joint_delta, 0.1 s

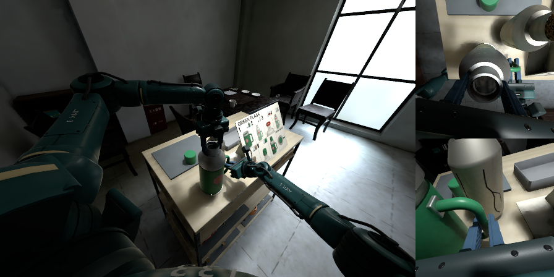R joints 62 -11 -85 38 -64 24 -59, 564 235 947, 26 83 -49, 95 -30 -1, 13. L joints 109 53 -109 100 100 -84 105, 469 267 1102, 1 0 -100, 87 -50 0, 57. Torso joints 502. Base. Head 33 35. Camera 103 48 1447, 69 45 -58, 55 -84 0

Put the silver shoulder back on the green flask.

R502501497503499500505487 L500502500502499502239490 T499 B500500500
